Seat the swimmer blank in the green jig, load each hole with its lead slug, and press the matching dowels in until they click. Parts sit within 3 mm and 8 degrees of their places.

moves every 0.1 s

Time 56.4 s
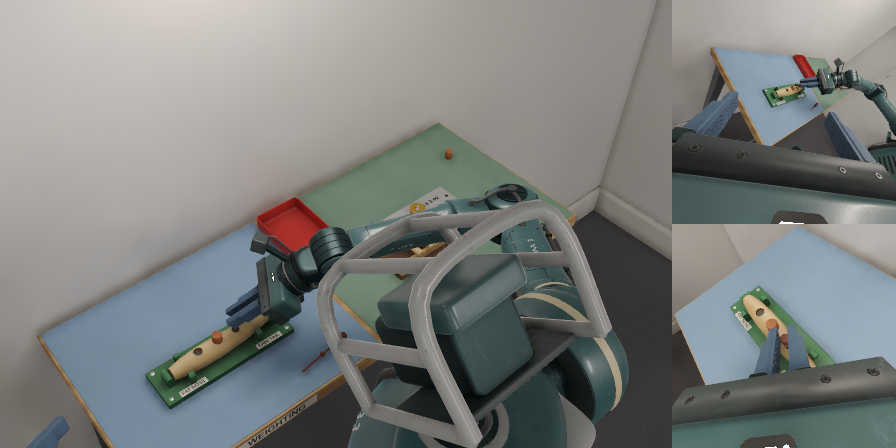C545 R456756454423563490486500599011e571721478 L404713376526538589591459491110e428750298

hold
R499501500
R499503501
R500504501
R500504500
R500504500
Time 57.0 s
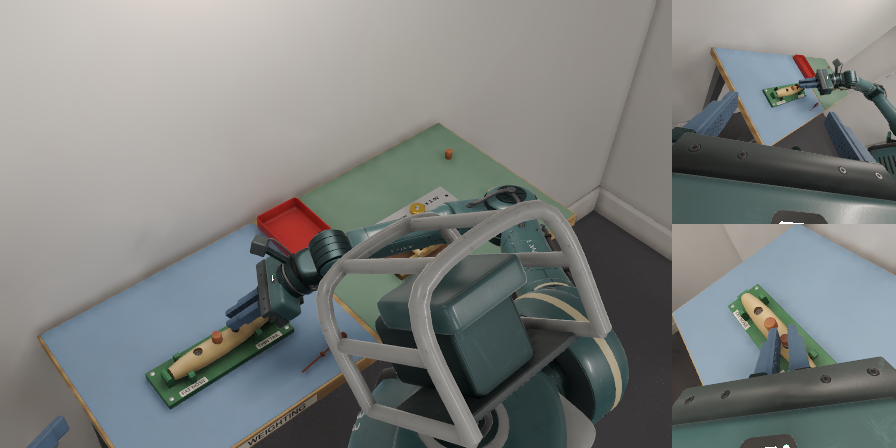C545 R456758454423563490486500599011e571721478 L404713376526538589591459491110e428750298

R500505500
R500506500
R500506500
R500506500
R500506500
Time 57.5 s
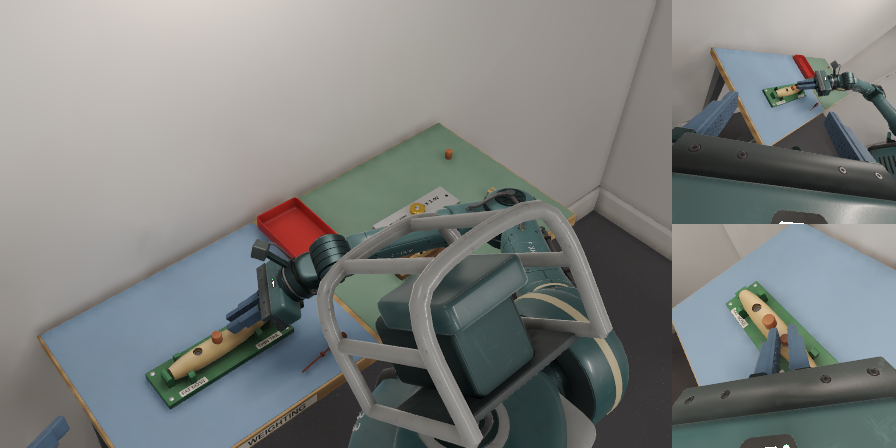C545 R456760454422562490486499599011e571723478 L405713376526538589591459491110e428750298

R500509500
R500500500
R500500500500500499500
hold
hold
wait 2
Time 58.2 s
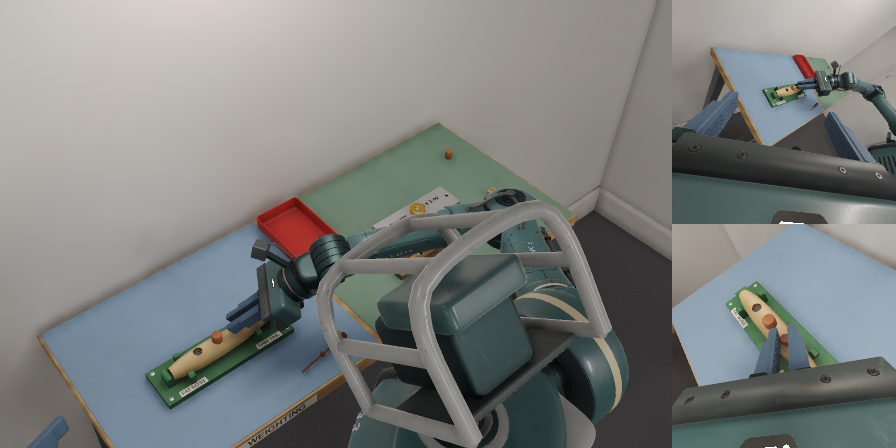C545 R456760454422562490486499599011e571723478 L404713376526538589591459491110e428750298

R500500500500500500510
R500500501500500500509
hold
R500500500
R501498500500500500520
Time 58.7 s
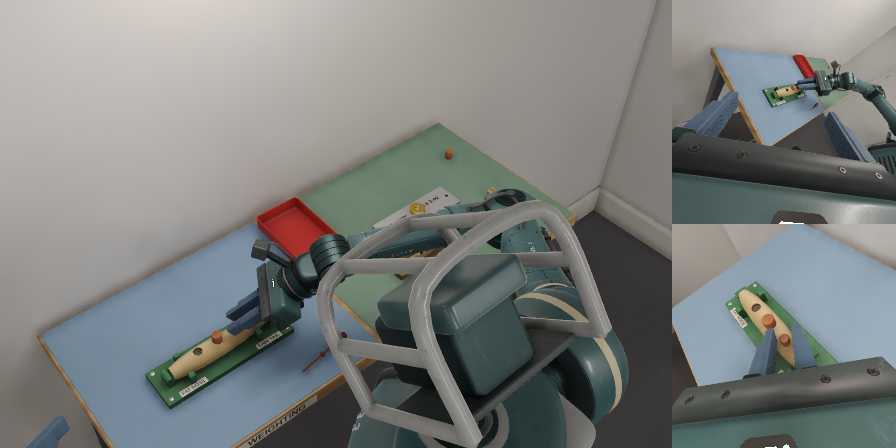C545 R456760454422562490486499599020e571723478 L404713376526538589591459491110e428750298

R503491503500501500500
R508486510500503500500
R519490522499508500500
R529495533500513500500
R535498539500516500500e539494498
